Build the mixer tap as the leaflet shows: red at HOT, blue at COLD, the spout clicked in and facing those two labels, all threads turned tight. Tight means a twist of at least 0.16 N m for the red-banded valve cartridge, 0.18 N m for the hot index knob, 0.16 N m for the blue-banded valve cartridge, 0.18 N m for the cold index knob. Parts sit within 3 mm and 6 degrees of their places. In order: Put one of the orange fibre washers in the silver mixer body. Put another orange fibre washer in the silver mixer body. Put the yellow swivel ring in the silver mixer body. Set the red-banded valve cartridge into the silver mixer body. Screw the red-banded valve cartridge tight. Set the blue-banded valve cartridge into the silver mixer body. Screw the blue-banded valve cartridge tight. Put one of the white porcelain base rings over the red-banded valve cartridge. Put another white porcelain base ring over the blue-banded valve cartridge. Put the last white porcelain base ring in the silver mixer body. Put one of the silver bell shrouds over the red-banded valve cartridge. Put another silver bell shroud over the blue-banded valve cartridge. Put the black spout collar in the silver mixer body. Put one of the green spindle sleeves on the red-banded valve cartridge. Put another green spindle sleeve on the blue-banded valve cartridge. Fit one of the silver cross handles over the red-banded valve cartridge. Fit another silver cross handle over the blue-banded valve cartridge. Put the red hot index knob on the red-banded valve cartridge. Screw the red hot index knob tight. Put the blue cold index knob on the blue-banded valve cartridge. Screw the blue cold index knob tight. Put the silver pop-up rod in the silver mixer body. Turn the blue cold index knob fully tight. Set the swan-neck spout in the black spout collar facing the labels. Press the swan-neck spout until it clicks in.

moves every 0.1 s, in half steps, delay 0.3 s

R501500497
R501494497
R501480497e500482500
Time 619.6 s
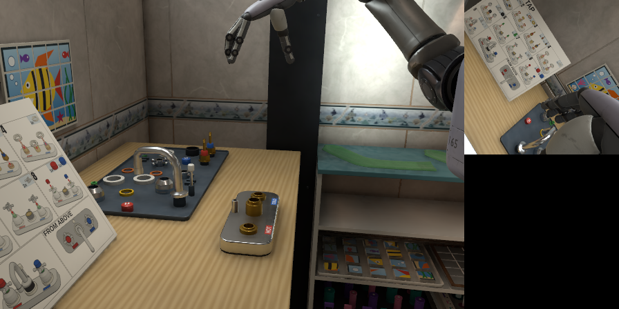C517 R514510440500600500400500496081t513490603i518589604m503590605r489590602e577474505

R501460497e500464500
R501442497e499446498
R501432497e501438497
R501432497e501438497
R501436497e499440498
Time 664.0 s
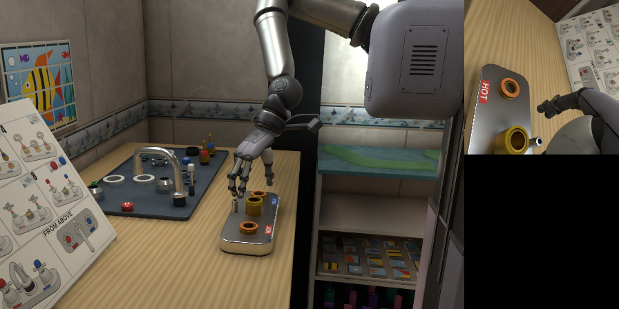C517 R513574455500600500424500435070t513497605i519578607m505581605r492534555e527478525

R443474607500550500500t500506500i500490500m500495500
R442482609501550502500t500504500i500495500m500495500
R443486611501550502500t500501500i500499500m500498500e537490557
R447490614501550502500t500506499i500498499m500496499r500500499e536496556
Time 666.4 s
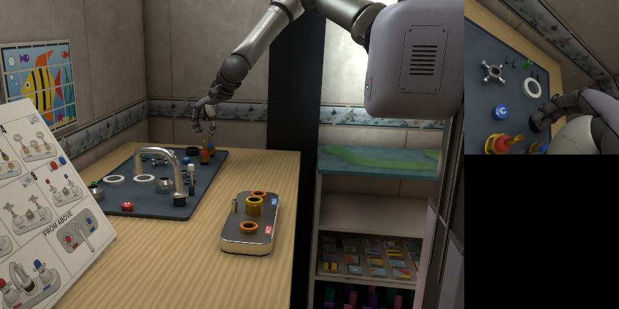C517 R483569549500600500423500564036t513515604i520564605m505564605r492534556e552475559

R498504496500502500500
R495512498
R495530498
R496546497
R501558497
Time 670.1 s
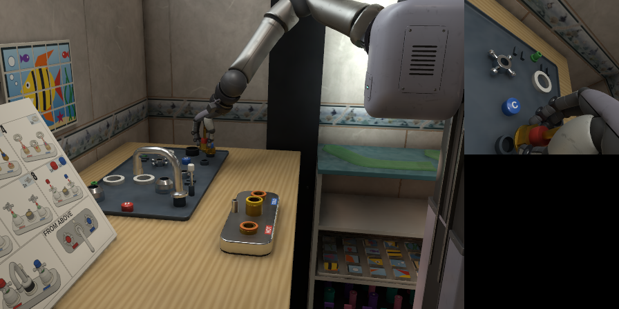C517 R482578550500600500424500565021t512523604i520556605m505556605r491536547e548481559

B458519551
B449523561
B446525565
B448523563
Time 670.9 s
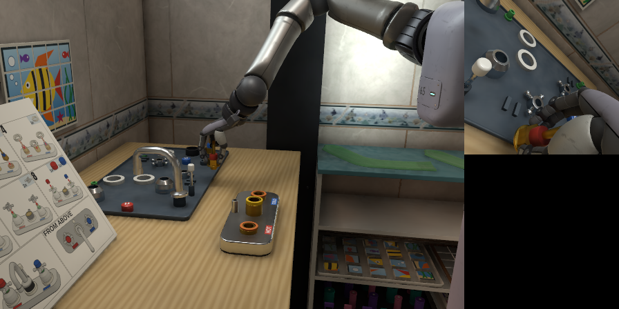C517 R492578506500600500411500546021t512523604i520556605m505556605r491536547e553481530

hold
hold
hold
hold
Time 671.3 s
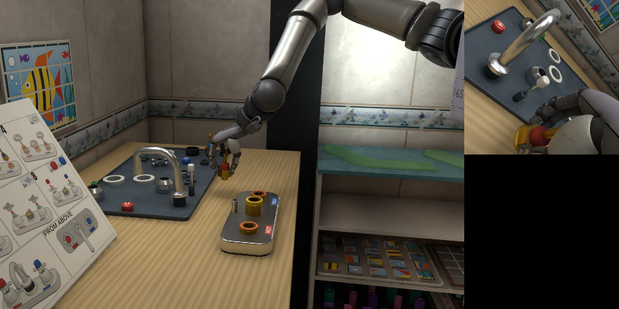C517 R498578491500600500408500539021t512523604i520556605m505556605r491536547e557481520

hold
hold
hold
R502480491500492500500
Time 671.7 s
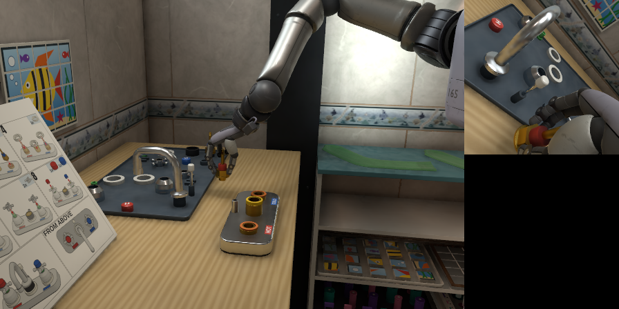C517 R496578492500600500408500539021t512523604i520556605m505556605r491536547e556481520

R507460480500482500500
R512446457500470500500
R517444436500460500500
R521452415500456500500
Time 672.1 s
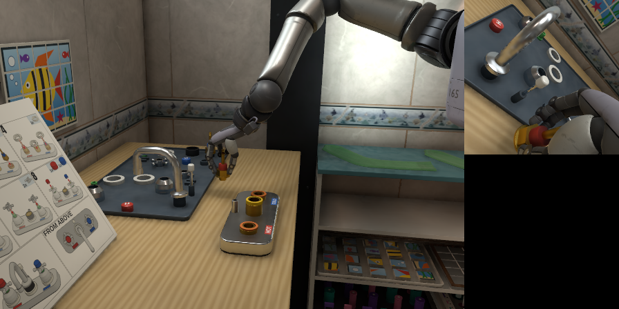C517 R496578492500600500408500539021t512523604i520556605m505556605r491536547e557480520

R523462402500454500500
R526474396500452500500e493484471
R527484393500452500500
R527492391500452500500
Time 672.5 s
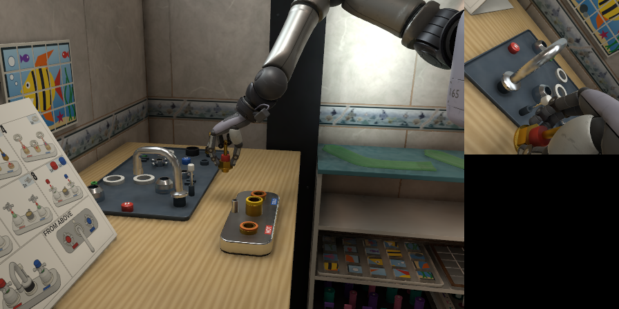C517 R499570484500600500402501521021t512523604i520556605m505556605r491536547e559475519

R527496391500452500500
R525498392500452500500
R527498391498452500500
R525498392498454500500e479502451
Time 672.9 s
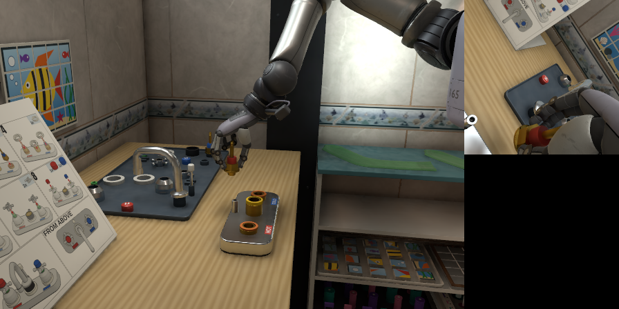C517 R502567467500600500400500495021t512523604i520556605m505556605r491536547e558472514

R527500393498454500500e478504449
R525502402500458500500e480504449
R523504414500462500500
R515514440500474500500
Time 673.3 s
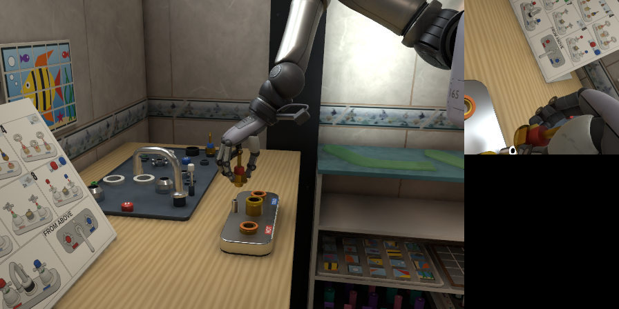C517 R506567450500600500405500470021t512523604i520556605m505556605r491536547e554471506

R510522464500484500500
R505522483
hold
R502504498
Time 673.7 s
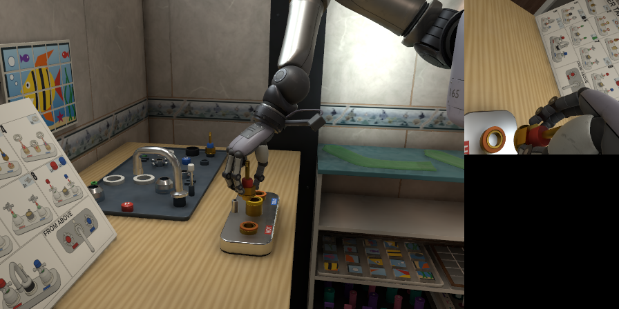C517 R509568436501600500413501450021t512523604i520556605m505556605r491536547e551472498

hold
hold
R504516499493500507500
R506534497490500514500
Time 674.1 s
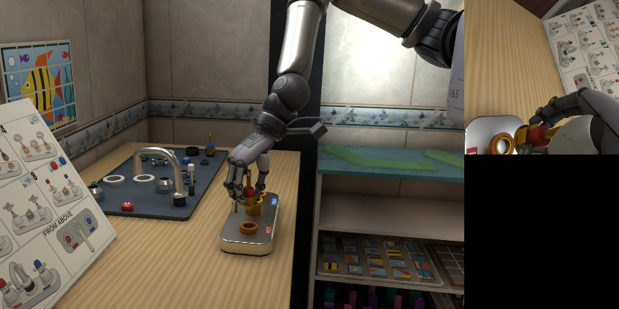C517 R510571434501600500415501447021t512523604i520556605m505556605r491536547e550475497

R506542499488500514500
R502538500
R502528498
R502520498
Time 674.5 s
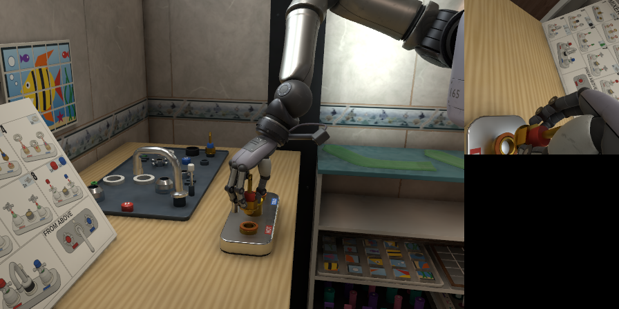C517 R510574434497600497415496447021t512523604i520556605m505556605r491536547e549478500

R502514498
R502508500
R504504501
R506502501
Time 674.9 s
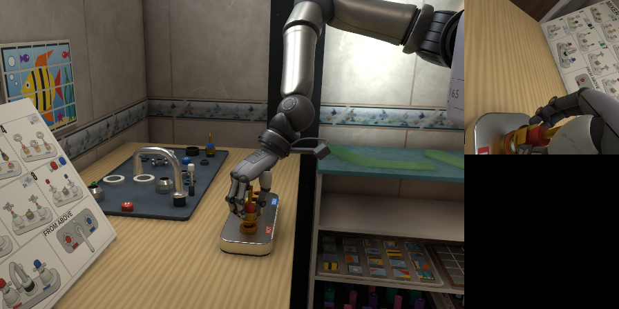C517 R510579434494600495415492447021t512523604i520556605m505556605r491536547e547486503

R509502502
R509502502502500500500
R506502501504500497500
R504502499507500493500t500519493
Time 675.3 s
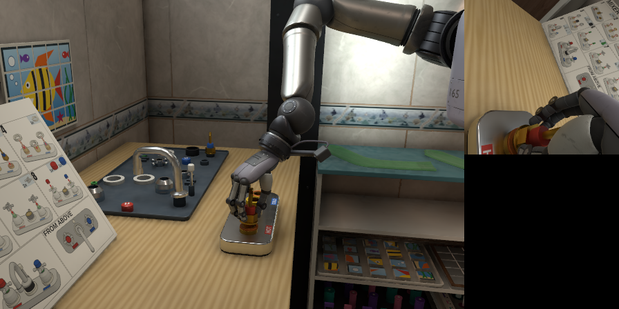C517 R510580434494600494415492447021t513523604i520556605m505556605r491536547e547487503

R500502498508500488500
R495500497510500486500
R495500495508500488500
hold
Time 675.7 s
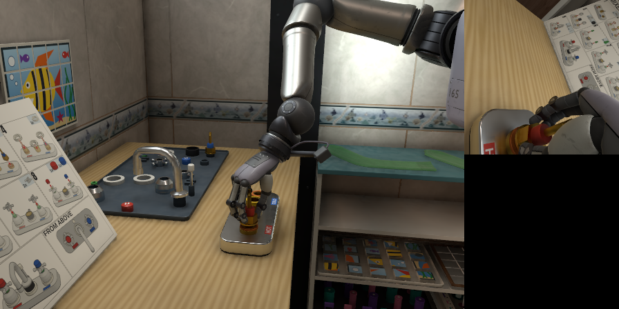C517 R511580434496600496415495447021t512525604i520557605m505558606r491536547e547487502

hold
hold
hold
hold
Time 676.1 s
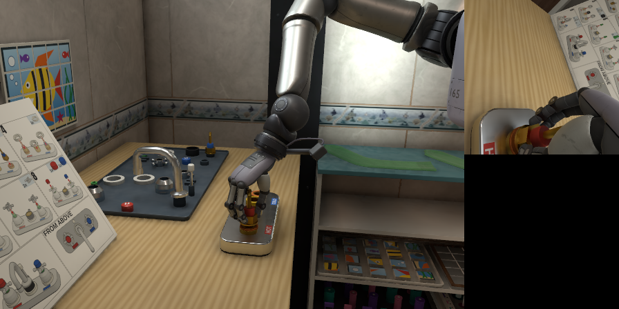C517 R510580434502600500415501447021t512523604i520556605m505557605r491536547e547482496

R500500500500548500500e495514493
R502498502500594498500
R505498503500634498500
R506498501500650500500
R510498500502654500500t501519494i499491498m500491497e486538415
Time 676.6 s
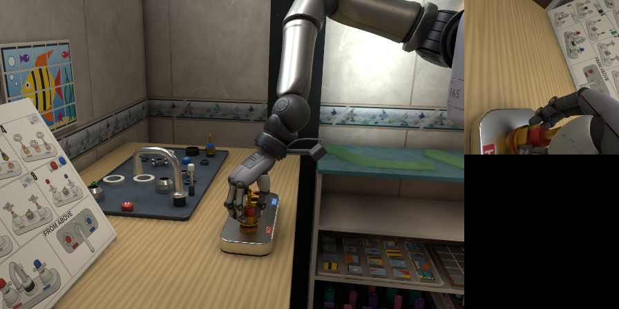C517 R510580434502600500410502456021t512523604i520555605m505556605r491536547e546483496

R510498498502656500500
R510498498502656498500
R510500498502656498500t501517495i498490497m499489496
R508500499502654498500
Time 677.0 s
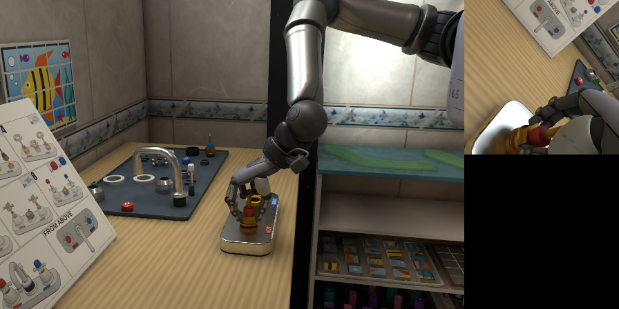C517 R510580434501600498406502534021t512523604i520556605m506557605r491536547e544487486

R508500501500654498500
R506500501500654498500
R506498501500656498500
R504500501500656498500
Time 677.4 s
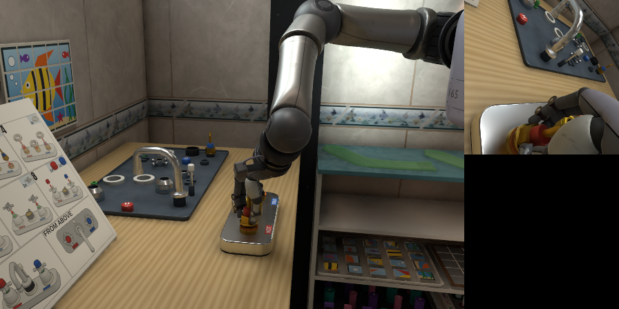C517 R509580434500600498463502593021t513524604i521556605m505558605r491536547e543496474

R504500501500648498500t500514496i498493498m500493498
R502500502500608500500t500505499i499498500m500498500
R502500500500556500500t500499500i500501500m500501500
R502500498502480500500t500499500i500502500m500503500
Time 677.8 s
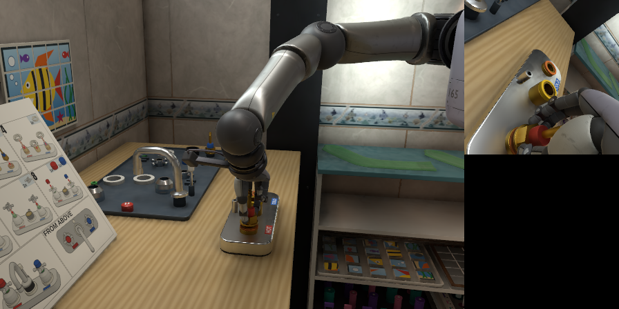C517 R509580435499600498545502589021t513523604i521556605m505557605r491536547e545506466

R503500495502416498500t500498500i500504500m500504500
R506500497502370498500t500497500i500504500m500505500
R506498499502352500500t499491500i500509500m500507500r500499504
R506498501500346500500t499491500r501497505
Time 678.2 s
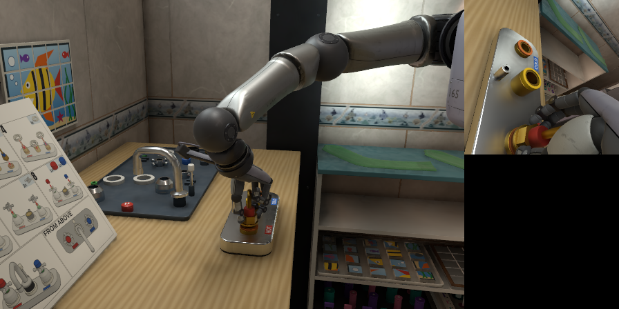C517 R510580435499600499567501574026t513520605i521558605m505559605r491536547e546512464

R508498499500344500500t500495500i499504500r501498506
R510498498500344500500r500499505
R511498496500344500500
R509498496500346500500r500500502
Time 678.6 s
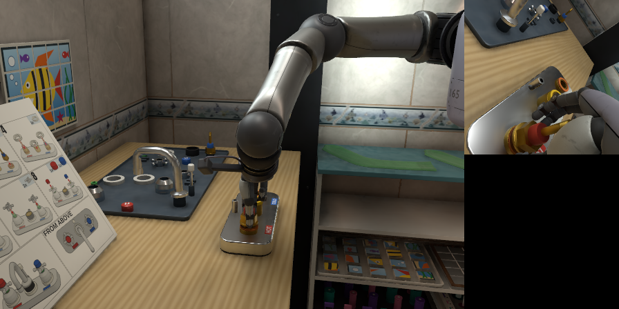C517 R510581435500600500495500600042t512512605i521566606m505566605r491534551e544503467

R510498498500346500500
R508498501500344500500e508452590
R507498503500344500500t500504500i500496500m500496500e512460597
R503498504500344500500t500505499i500497499m500498499
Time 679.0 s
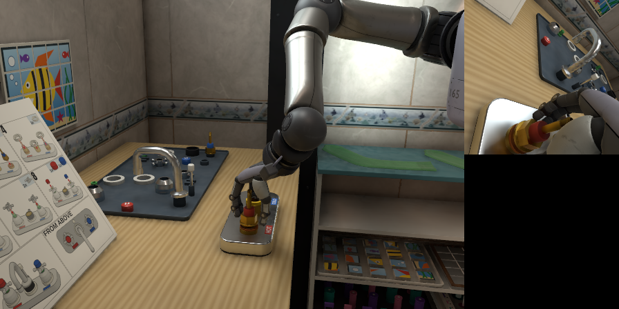C517 R511580434500600499421500562042t513512605i520566606m505566605r491534555e544492477

R499498504500352500500t500503500i500497500m500497500
R494500501500392500500t500509500i500494500m500490500
R491500498500438500500t500501500i500499500m500499500
Rt500507498i500497499m500498499r500500499
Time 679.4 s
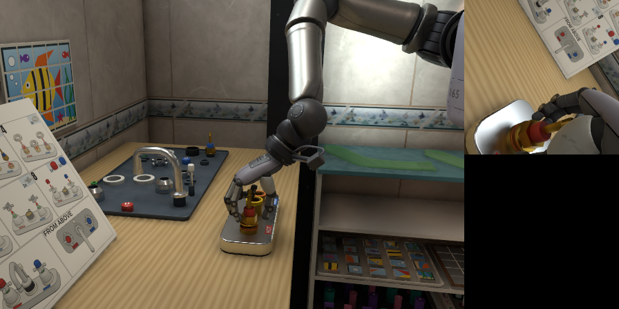C517 R511580435500600500402500482036t513515604i520563605m505564605r492534555e545485491

R499498494500492500500t501512497i499495499m500496498r500500497
R499498496t501519495i499489498m500490497
R500498498500508500500
R502498498500548500500t502517495r500500498
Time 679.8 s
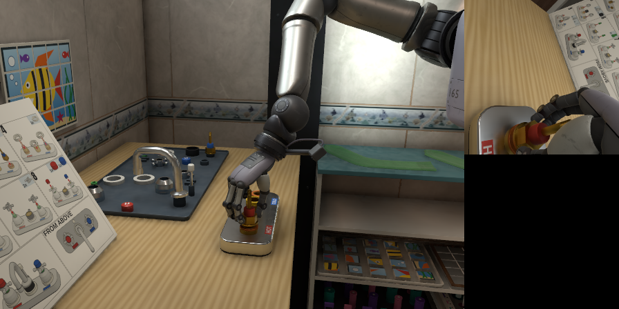C517 R510581435501600500415500448026t513521604i520560605m505560605r492534555e547482496

R506498499500594500500r500500498e490518469
R508498501500630500500r500500498
R510498500500648500500t503518494r500500498
R512498498502656500500
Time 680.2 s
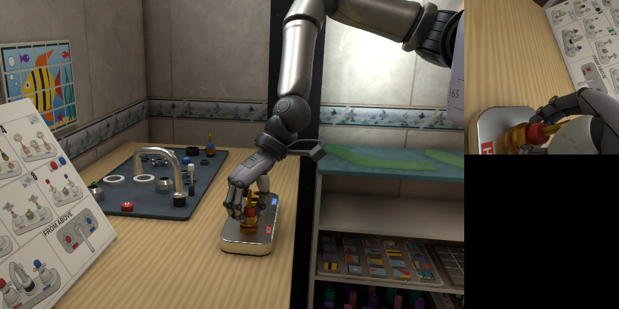C517 R510581435501600500410501457022t512523604i520556605m506557604r492534551e547482495

R513498496502658500500t503517495i499492498m499492498r500501498
R511498494502656500500
R509496494502656500500
R507498495502656500500
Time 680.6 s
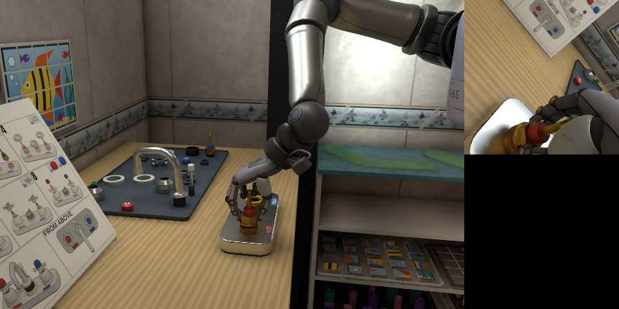C517 R510581435500600499406501533022t512524604i520557605m506558604r492534549e544486486

R504498497502656498500t503515495i498489497r500501499
R504498499500656498500
R502498500500654500500
R500498502500654500500
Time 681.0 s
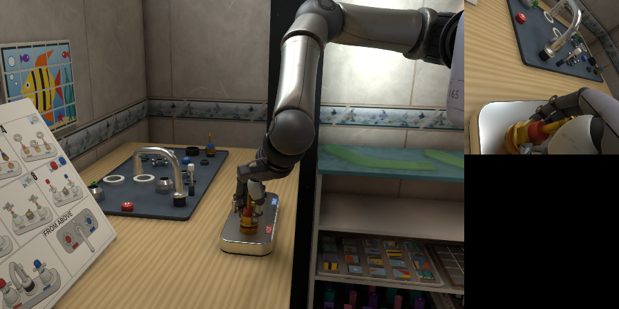C517 R511581434500600500463500593020t513525604i521558605m505557605r492535548e544495472

R501498504500646500500t501512496i498492498m500496498
R499498504500608500500t500504499i499498500m500499500
R498498502500556500500t501500500i500501500m500501500
R498498502500478500500t501499500i501503500m500503500
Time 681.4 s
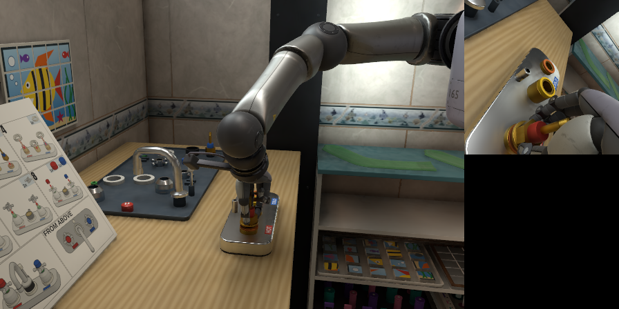C517 R510581434500600500545500589020t514524604i521557605m505556604r492536547e545507464

R500500502500414500500t501498500i501504500m500504500
R502500502500370502500t501497500i500505500m500505500
R506498501500352502500t500491500i499507500m500509500r500499504
R508498499500346500500t499492500
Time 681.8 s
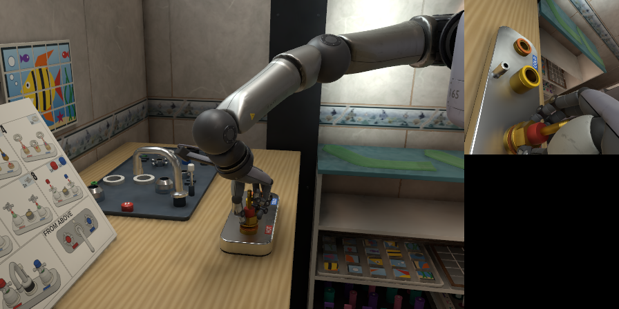C517 R510581434500600499567500575025t513521604i521559605m505558604r492536547e546512462

R508498499500344500500m501504500r500499505
R510498498500344500500r500499504
R510498498500344500500r500499504e496436568
R510498498500346500500
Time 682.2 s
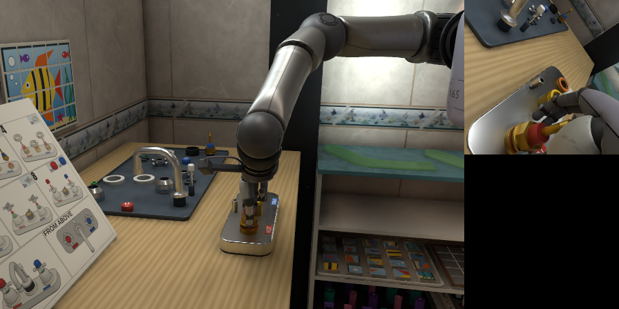C517 R510581434500600499494501600041t513513604i520566605m505566605r492535551e544502467

R509498496500346500500
R510498500500346500500
R511498506500344500500t500504500i500496500m500497500
R503498504500344500500i500498500m500499500
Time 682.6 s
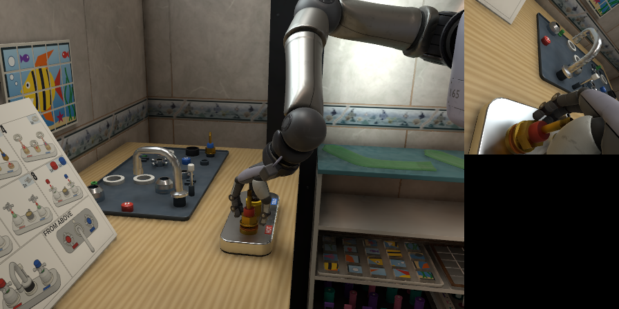C517 R511581434500600499421500562042t513512604i520567605m506567605r492534555e544492477

R492498499500352500500t501510499i500495500m500496500r500500499
R489498496500392500500t500501500i500499500m500500501r500500501
R491498498500436500500t500507499i499495499m500496499r500500499
Rt499497501i500500501m500499500r500500501
